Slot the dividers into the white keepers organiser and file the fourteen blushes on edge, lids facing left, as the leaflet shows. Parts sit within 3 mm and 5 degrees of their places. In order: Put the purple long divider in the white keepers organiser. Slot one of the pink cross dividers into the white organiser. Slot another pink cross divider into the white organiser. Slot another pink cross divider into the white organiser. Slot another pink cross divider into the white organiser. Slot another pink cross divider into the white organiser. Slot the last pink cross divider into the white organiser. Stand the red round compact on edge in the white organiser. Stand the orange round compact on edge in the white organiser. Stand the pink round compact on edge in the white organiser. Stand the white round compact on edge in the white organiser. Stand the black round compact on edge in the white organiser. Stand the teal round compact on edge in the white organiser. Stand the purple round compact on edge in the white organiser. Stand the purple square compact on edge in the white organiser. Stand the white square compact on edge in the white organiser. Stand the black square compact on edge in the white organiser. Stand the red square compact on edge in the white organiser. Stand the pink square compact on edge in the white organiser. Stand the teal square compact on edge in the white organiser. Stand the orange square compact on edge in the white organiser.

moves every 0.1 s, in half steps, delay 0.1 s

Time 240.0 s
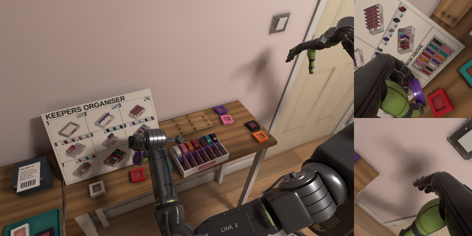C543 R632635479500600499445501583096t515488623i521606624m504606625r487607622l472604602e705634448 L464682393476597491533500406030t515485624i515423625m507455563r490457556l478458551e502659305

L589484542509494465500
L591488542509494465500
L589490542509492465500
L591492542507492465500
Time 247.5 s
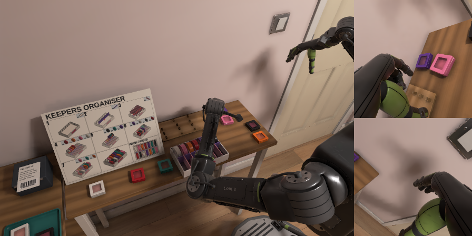C543 R632635480500600499445501583096t515488623i521606624m504606625r487607622l472604602e705634448 L543688456489596527460521411045t515495624i515412626m507457574r490460566l479461559e519674352

L526506534511524524500
L524508531511526524500
L524508533511526524500
L522508533511526524500
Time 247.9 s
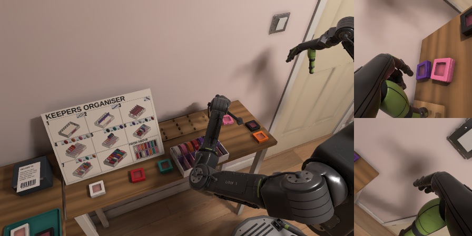C543 R632635480500600499445501583096t515488623i521606624m504606625r487607622l472604602e705634448 L548690464478590538440518422045t515495624i515412626m507457574r490460566l479461559e522672358

L524510533511526524500
L524510531511524522500
L524510531511524522500
L522510533511526524500
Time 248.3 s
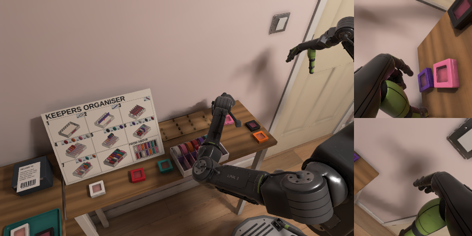C543 R632635480500600499445501583096t515488623i521606624m504606625r487607622l472604602e705634448 L553692472471582549424512436045t515495624i515412626m507457574r490460566l479461559e525670364

L522510533511526524500
L520508531511524522500
L515506520508518517500
L509502511505510511500
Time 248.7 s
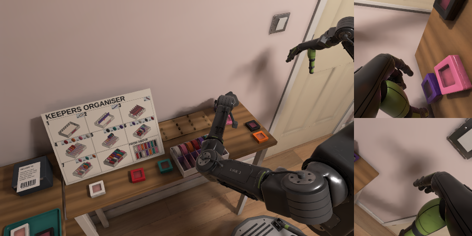C543 R632635480500600499445501583096t515488623i521606624m504606625r487607622l472604602e705634448 L557694480468573561412502452045t515495624i515412626m507457574r490460566l479461559e528668369

L503498504503506504500
hold
hold
L499512496
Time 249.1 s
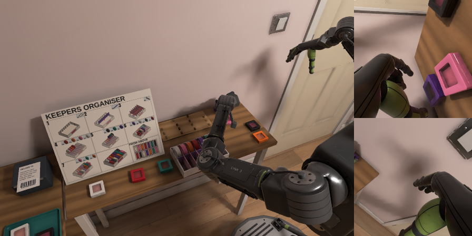C543 R632635480500600499445501583096t515488623i521606624m504606625r487607622l472604602e705634448 L558694482468571563411499455045t515495624i515412626m507457574r490460566l479461559e529667371

L499528494
L501540494
L501542496
L501532496
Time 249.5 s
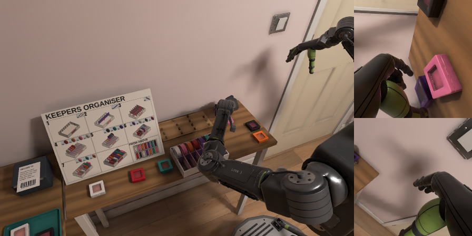C543 R632635480500600499445501583096t515488623i521606624m504606625r487607622l472604602e705634448 L558701481468571563411499455045t515495624i515412626m507457574r490460566l479461559e530669370

L498518498
L500508498
hold
hold
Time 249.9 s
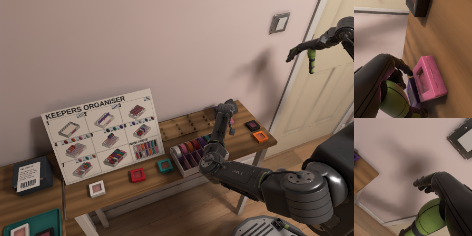C543 R632635480500600499445501583096t515488623i521606624m504606625r487607622l472604602e705634448 L558705481468571563411500455045t515495624i515412626m507457574r490460566l479461559e531671369

Lt500495500i500504500
hold
Lt500495500
Lt500496500i500504500
Lt500496500i500504500
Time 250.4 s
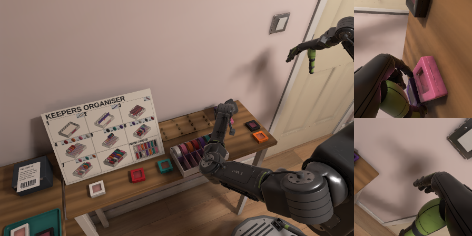C543 R632635480500600499445501583096t515488623i521606624m504606625r487607622l472604602e705634448 L558705481468571563411500455038t515490624i515416626m507457574r490460566l479461559e531671369

Li500504500
L499498496t500496500i500505500
Li500505500
Lt500499500i500502500
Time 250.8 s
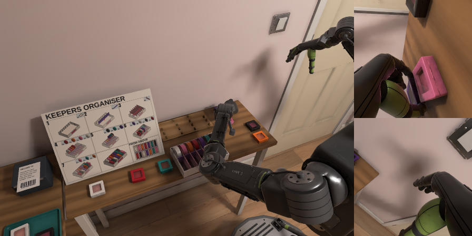C543 R632635480500600499445501583096t515488623i521606624m504606625r487607622l472604602e705634448 L558705481468571563411500455033t515487624i515420626m507457574r490460566l479461559e531671369

Lt501493499i501507499m500500499r500500499l500499499
Lt501487498i501512498m500500497r500500497l501500497
Lt501486498i501514498l501500497
Lt501484498i501515498m500500497r500500497l501499497
L500496498m500500497r500500497l501500497
L500490498i502515498m500500497l500500498
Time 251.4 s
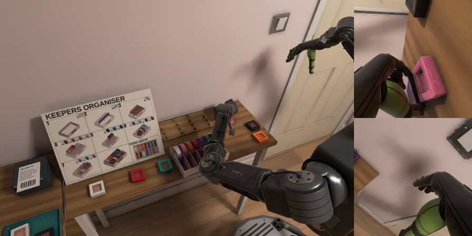C543 R632635480500600499445501583096t515488623i521606624m504606625r487607622l472604602e705634448 L558706481468571563411500455031t515485624i515422625m507456571r491460563l479461556e531671369

L500480498m500500497r499500497l500500498
L497458492500498498500
L492442481499496496500m500500497r500499497l500499498
L483442463496488485500
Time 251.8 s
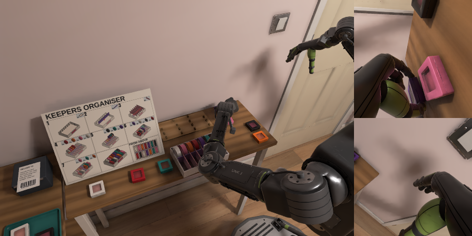C543 R632635480500600499445501583096t515488623i521606624m504606625r487607622l472604602e705634448 L558701480468571563411500455031t515485624i515422625m507456567r490460559l479460554e530670369

L475452446491482475500m500500497r500499498l500499498
L468458435490478470500
L469458433490478470500
L469458431490478470500m500499499r500499499l500499499
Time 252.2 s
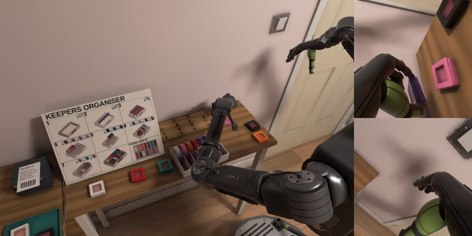C543 R632635480500600499445501583096t515488623i521606624m504606625r487607622l472604602e705634448 L553691470473579556418511444031t515485624i515422625m507456564r490459557l479459551e522670361

L469460431488478470500
L469460431488478470500
L467460431490478470500
L467464431490478470500
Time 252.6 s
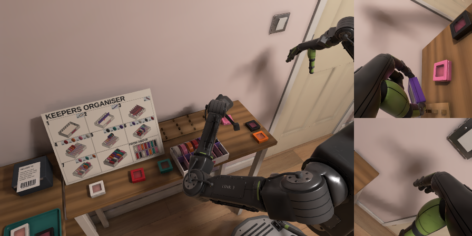C543 R632635480500600499445501583096t515488623i521606624m504606625r487607622l472604602e705634448 L547682455483587545432523430032t515485624i515422625m507455563r490458556l478458551e515671350

L469466433488478470500
L470470438488478468500
L471476442490480470500
L473480444490478470500
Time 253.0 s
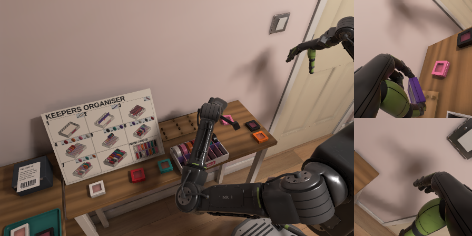C543 R632635480500600499445501583096t515488623i521606624m504606625r487607622l472604602e705634448 L541675441497593537451531418032t515485624i515422625m507455563r490458556l478458551e510670339

L475482446488478470500
L475488448488478470500
L476492452490478470500
L478496455490480470500
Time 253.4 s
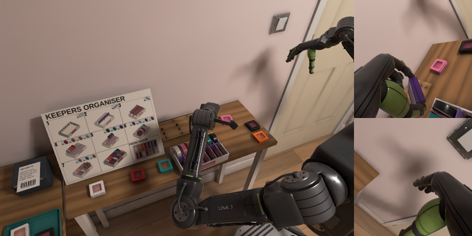C543 R632635480500600499445501583096t515488623i521606624m504606625r487607622l472604602e705634448 L535672429512595530473532409032t515485624i515422625m507455563r490458556l478458551e507670328

L478500457490480470500
L479506459490478470500
L481510463490478472500
L482514465488478472500
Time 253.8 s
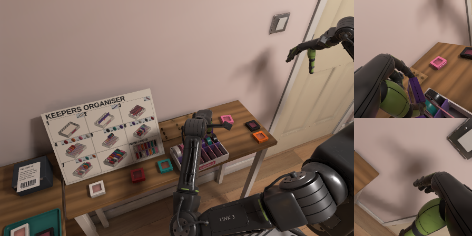C543 R632635480500600499445501583096t515488623i521606624m504606625r487607622l472604602e705634448 L531673420529592527495529405032t515485624i515422625m507455563r490458556l478458551e507670316

L484516468490480470500
L484518468490480470500
L484518470490478470500
L486520470490478470500
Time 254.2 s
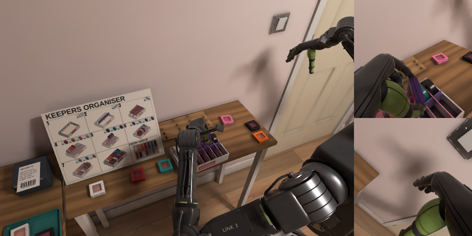C543 R632635480500600499445501583096t515488623i521606624m504606625r487607622l472604602e705634448 L528676412545586525516520403032t515485624i515422625m507455563r490458556l478458551e508670306

L486520468490478472500
L486520468490480472500
L488518472489482474500
L491512479492486481500
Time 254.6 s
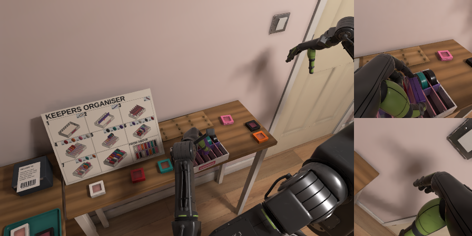C543 R632635480500600499445501583096t515488623i521606624m504606625r487607622l472604602e705634448 L525680406559576528535507407032t515485624i515422625m507455563r490458556l478458551e510669297

L494506485496490487500
hold
L500500498
hold
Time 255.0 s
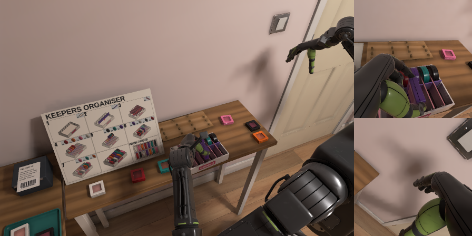C543 R632635479500600499445501583096t515488623i521606624m504606625r487607622l472604602e705634448 L524682403564571530542499409032t515485624i515422625m507455563r490458556l478458551e511668293

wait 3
L500502498
L500508500500498502500
L502522500
L502534498e517520496
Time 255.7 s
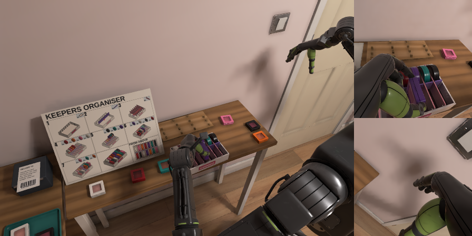C543 R632635479500600499445501583096t515488623i521606624m504606625r487607622l472604602e705634448 L524684403564571530543500410032t515485624i515422625m507455563r490458556l478458551e512669293

L500538498502498500500e519522496
L500534500
L500526498500500500500
L500514498
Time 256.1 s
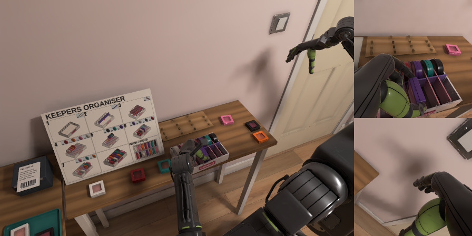C543 R632635479500600499445501583096t515488623i521606624m504606625r487607622l472604602e705634448 L524692403563571531544500410032t515485624i515422625m507455563r490458556l478458551e515673292

Lt502485498i501515498r499499500
hold
hold
Lt501492499i501508499
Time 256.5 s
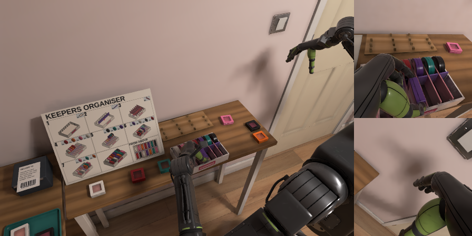C543 R632635479500600499445501583096t515488623i521606624m504606625r487607622l472604602e705634448 L524694403563571531544500410032t515485624i515422625m507455563r490457556l478458551e515673292

Lt499500500i501500500r501500500
Lt499502500i500498500
Lt500503500i500497500
Lt500502500
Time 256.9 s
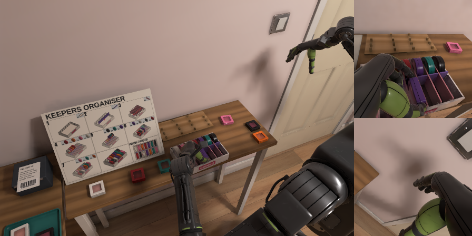C543 R632635479500600499445501583096t515488623i521606624m504606625r487607622l472604602e705634448 L524694403563571531544500410034t515487624i516420625m507455563r490457556l478458551e515673292

hold
Lm500501503r500502502l500501502
Li499499500m500501507r500503504l501502505
L500494500m500502507r499502506l500501504
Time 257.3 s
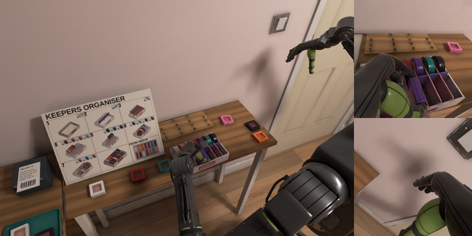C543 R632635479500600499445501583096t515488623i521606624m504606625r487607622l472604602e705634448 L524694403563571531544500410037t515489624i516418625m507456563r491458557l478459551e515673292

L502488500m500500506l500501502
L497476496m500500505r500501503l501502503
L485458492r500500502l501502503
L467458488497500510500r500500502
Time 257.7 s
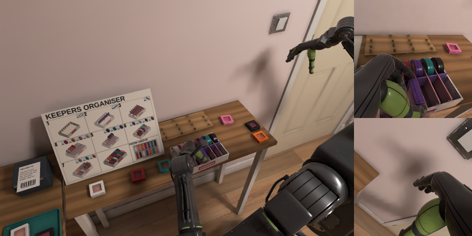C543 R632635479500600499445501583096t515488623i521606624m504606625r487607622l472604602e705634448 L523691403563571531544500410037t515489624i515417625m507457572r490460563l478461555e515672292

L450476483491500523500r500500502
L434494479486500530500t500501500i500499500r500500502l500500501
L428502476484502532500
L425504474483502534500i500499500r500499501l500499501
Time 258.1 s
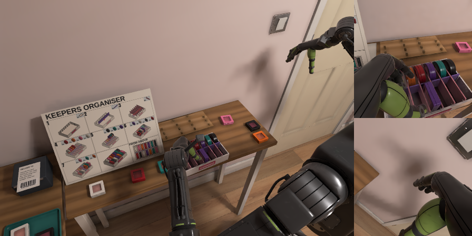C543 R632635479500600499445501583096t515488623i521606624m504606625r487607622l472604602e705634448 L513686400553581526544501410037t515489624i515417625m507457574r490461565l479462558e510665292

L425504474485500534500t500501500l500499501
L425504476485500534500t500501500i500499500
L427504476485502534500
L427504476485502534500t500501500i500499500
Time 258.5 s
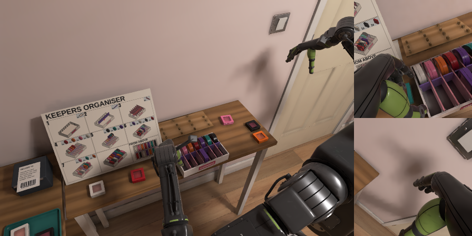C543 R632635479500600499445501583096t515488623i521606624m504606625r487607622l472604602e705634448 L495688394530594515543501410038t515490624i515416625m507457574r490460566l479461559e506658291

L427504476485500534500i500499500
L427506476486500532500t500501500
L427506476486500532500
L428506476485500534500
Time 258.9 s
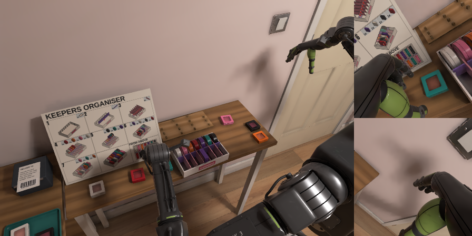C543 R632635479500600499445501583096t515488623i521606624m504606625r487607622l472604602e705634448 L478690388506600504542501409040t515491624i515415625m507457574r490460566l479461559e504655292

L427506476485500536500
L427506476485502534500
L428506476485502534500
L427508476485500534500
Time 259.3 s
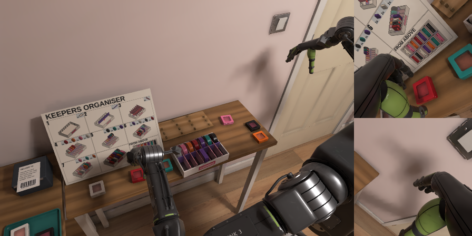C543 R632635479500600499445501583096t515488623i521606624m504606625r487607622l472604602e705634448 L460692383481598492541501409040t515491624i515415625m507457574r490460566l479461559e503653293

L427510476485500534500
L428506476485502534500
L427508476485502534500
L428508476485500534500
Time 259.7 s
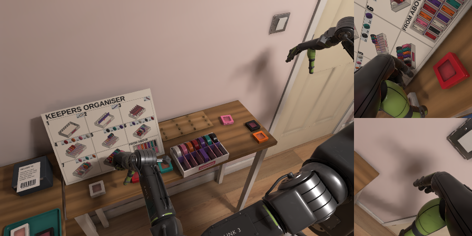C543 R632635479500600499445501583096t515488623i521606624m504606625r487607622l472604602e705634448 L443694377457588482540500408040t515491624i515415625m507457574r490460566l479461559e503654294

L432510477486500532500
L444506480488500527500
L461502487494500517500
L481500493496502512500
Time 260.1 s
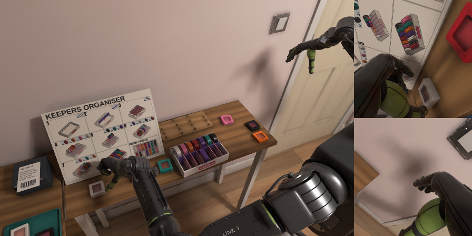C543 R632635479500600499445501583096t515488623i521606624m504606625r487607622l472604602e705634448 L428696372439574473540500408040t515491624i515415625m507457574r490460566l479461559e503656297

hold
L500498498
hold
hold
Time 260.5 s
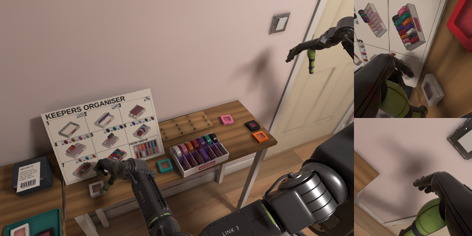C543 R632635479500600499445501583096t515488623i521606624m504606625r487607622l472604602e705634448 L425696371435570472539500408040t515491624i515415625m507457574r490460566l479461559e504657297

hold
hold
L504496501
hold
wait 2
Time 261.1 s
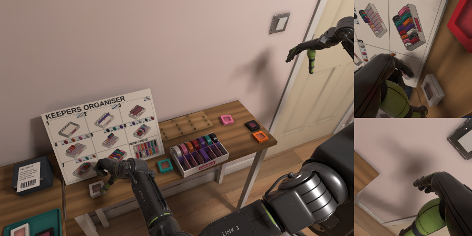C543 R632635479500600499445501583096t515488623i521606624m504606625r487607622l472604602e705634448 L425696372435571472539500408040t515491624i515415625m507457574r490460566l479461559e504657297

L502510498
L502526498
L502536498
L502538498500502500500
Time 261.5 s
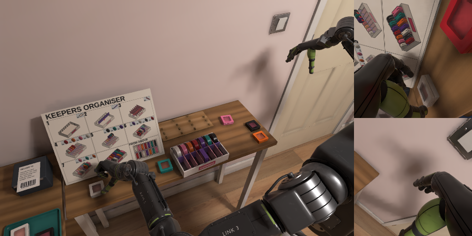C543 R632635479500600499445501583096t515488623i521606624m504606625r487607622l472604602e705634448 L425700371435570472539500408040t515491624i515415625m507457574r490460566l479461559e504658298

L502532498
L502518500
L502508500
hold
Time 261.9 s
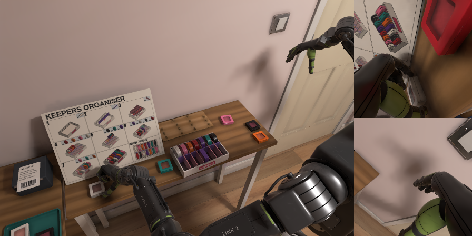C543 R632635479500600499445501583096t515488623i521606624m504606625r487607622l472604602e705634448 L425706372435571472539500408040t515491624i515415625m507457574r490460566l479461559e505661298

hold
Lt500495500i500505500
hold
Lt500495500i500505500
Lt500496500i500505500
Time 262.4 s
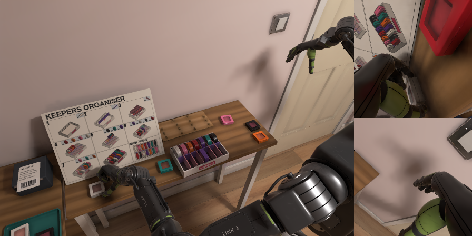C543 R632635479500600499445501583096t515488623i521606624m504606625r487607622l472604602e705634448 L425706372435571473539500408035t515488624i515419625m507457574r490460566l479461559e505661299

Lt500501500i500501500
Lt500496500i500505500r500500499
Lt501490499i501510499m500500497r500500497l500499498
Lt501485498i502514498l501500497
Lm500500497r500500497l501499497
L502496498t500484498i501515498m500500497r500500497l501499498
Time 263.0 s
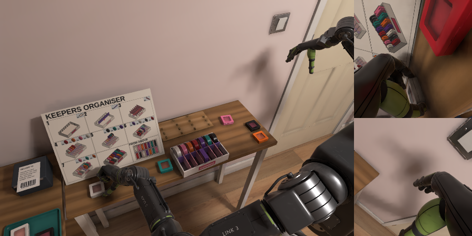C543 R632635479500600499445501583096t515488623i521606624m504606625r487607622l472604602e705634448 L425706372435571473539500408032t515486624i515422625m507457572r490460564l479460558e505661299

L502490498t501484498m500500497r500500497l500500498
L502480498m500500497r500500497l500500498
L508460501502500498500m500500497r500500497l500500498
L520446505503500494500
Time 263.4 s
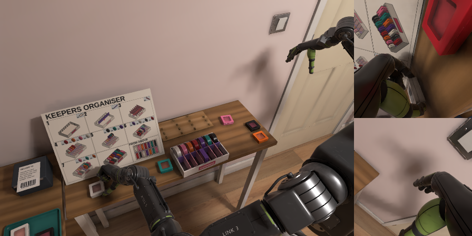C543 R632635479500600499445501583096t515488623i521606624m504606625r487607622l472604602e705634448 L425705372435571473539500408031t515485624i515422625m507457568r490460560l479460555e505660298

L539450511506498483500m500500497r500499497l500499498
L558464516512498471500
L570472519515500466500
L574476520515500464500m500499498r499499499l500499499
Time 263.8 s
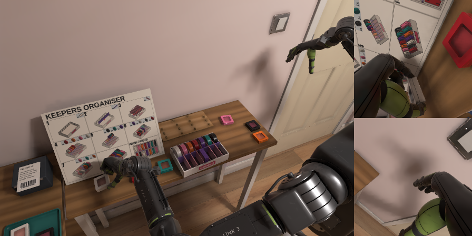C543 R632635479500600499445501583096t515488623i521606624m504606625r487607622l472604602e705634448 L433695374444579476539500408031t515485624i515422625m507457565r490459557l479459552e503656296

L576478520515498464500
L576478520517498464500
L574476520517498464500t500485498m500499500r500498499
L574476520515498464500
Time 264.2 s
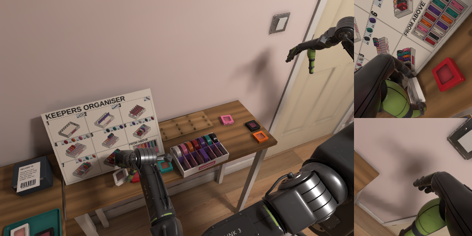C543 R632635479500600499445501583096t515488623i521606624m504606625r487607622l472604602e705634448 L450691379467593487540501408031t515485624i515422625m507456563r490458556l478458551e503653293

L576478520515500464500
L576478520515500462500
L574478520515498464500
L574480520515498464500
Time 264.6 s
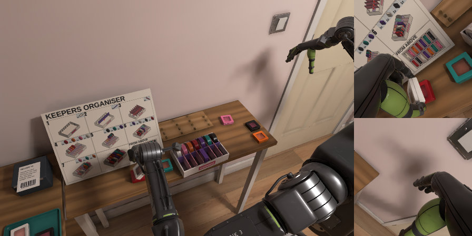C543 R632635479500600499445501583096t515488623i521606624m504606625r487607622l472604602e705634448 L467687384494600498540501408032t515485624i515422625m507455563r490457556l478458551e503652292

L574480520517500464500e503500494
L574480520517500464500
L574480520515498464500
L576480522515498464500
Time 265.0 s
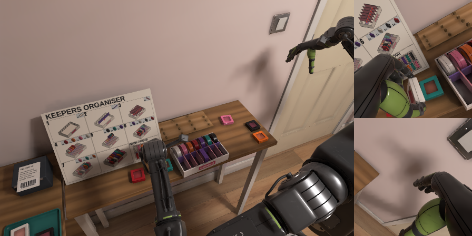C543 R632635479500600499445501583096t515488623i521606624m504606625r487607622l472604602e705634448 L484683390520597510541501409032t515485624i515422625m507455563r490457556l478458551e504653291

L576480522515500464500
L574482520515500466500
L574482520517500466500
L572486520517498466500
